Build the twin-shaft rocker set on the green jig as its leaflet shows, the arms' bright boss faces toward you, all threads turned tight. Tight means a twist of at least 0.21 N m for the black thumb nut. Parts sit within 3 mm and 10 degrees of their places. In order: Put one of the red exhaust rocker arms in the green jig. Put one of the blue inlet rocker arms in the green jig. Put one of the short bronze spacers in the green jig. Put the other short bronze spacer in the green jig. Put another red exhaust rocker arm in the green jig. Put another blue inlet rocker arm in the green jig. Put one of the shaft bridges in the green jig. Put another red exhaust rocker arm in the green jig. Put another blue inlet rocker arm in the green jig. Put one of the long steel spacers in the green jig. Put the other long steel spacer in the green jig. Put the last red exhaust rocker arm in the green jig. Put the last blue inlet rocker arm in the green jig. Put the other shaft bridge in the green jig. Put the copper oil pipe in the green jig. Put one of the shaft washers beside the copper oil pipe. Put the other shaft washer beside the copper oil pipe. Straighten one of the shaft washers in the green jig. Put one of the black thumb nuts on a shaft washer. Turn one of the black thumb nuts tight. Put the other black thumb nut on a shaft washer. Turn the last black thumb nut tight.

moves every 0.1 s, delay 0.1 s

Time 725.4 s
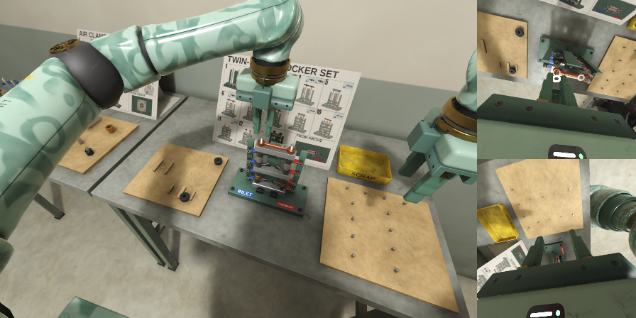C547 R577576306500600500464500407050e624542256 L514574343500600500594500465015e446533324

hold
hold
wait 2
L499501500
L499502500
hold
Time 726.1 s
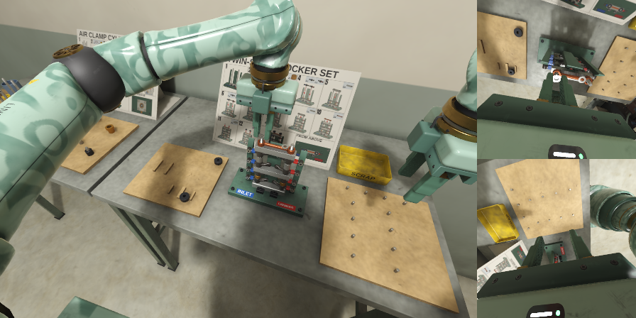C547 R577576306500600500464500407050e624542256 L514576343500600500594500465015e445534324

L500500499500500500513
hold
hold
hold
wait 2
L500493500
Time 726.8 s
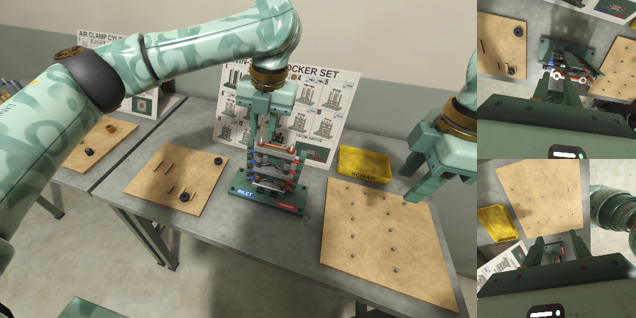C547 R577576306500600500464500407050e624542256 L514577343500600500594500465028e445535324

L501488500500498500500
L503489499500489500500
L505493497500479500500
L508496496500466500500
L510498495500455501500
